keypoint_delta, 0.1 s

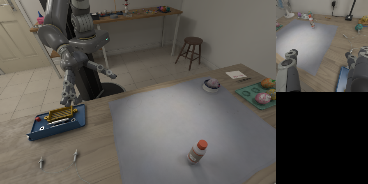R -194 337 399, 61 57 -55, -74 15 -66, 152, tips 0 -93 176, 30 121 160, 0 90 178, -30 121 160. Base. Camera 1273, -2 68 73, 100 3 0

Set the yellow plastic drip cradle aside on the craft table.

R487494491498509516502522515t500500500i500504496m500500500r500504496 B500500500
